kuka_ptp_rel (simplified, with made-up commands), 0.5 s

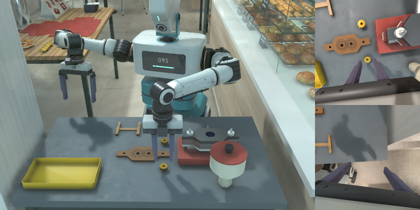R joints 146 80 -121 127 -74 98 -138, 343 -340 94, 14 1 -99, 8 -100 0, 128. L joints 108 15 -105 56 -70 92 54, 586 131 61, 0 0 -100, -26 97 0, 42. Torso joints 194. Base. Camera 1384 386 788, -81 -27 -52, -31 95 -3

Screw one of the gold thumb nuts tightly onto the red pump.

L: PTP_REL {A1 -3.53, A2 0.73, A3 -1.07, A4 2.11, A5 -1.84, A6 -4.13, A7 1.03}
